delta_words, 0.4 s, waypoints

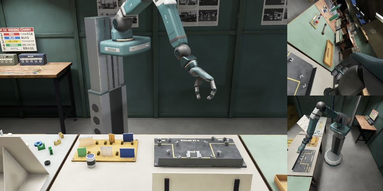R 270 440 1139, -8 93 -35, 88 -10 -46, 34, tips 15 22 124, 21 71 125, 4 71 125. Base. Camera 728, -1 35 94, 100 2 0

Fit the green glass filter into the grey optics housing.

R left 131 down 33 near 70 tipnear 3 cw 10 tipleft 2 open 1t500499500i500500500m500499500 B500500500
